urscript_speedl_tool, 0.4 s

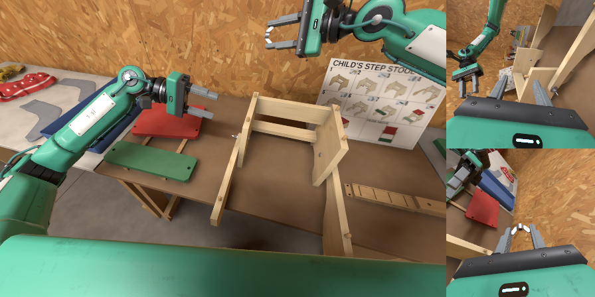R 128 143 502, -80 29 52, 4 -85 53, 39. L -33 280 383, 96 25 -16, -25 97 -2, 55. Base. Camera 537, 0 77 63, 100 0 0

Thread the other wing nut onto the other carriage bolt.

speedl(in_tool([0.001, -0.002, 0.004, 0.00, 0.00, 0.00]), a=5) # right
rq_move(187) # right
speedl(in_tool([0.000, 0.000, 0.000, 0.00, 0.00, 0.00]), a=5) # left
rq_move(127) # left
set_base([0.000, 0.000, 0.000])
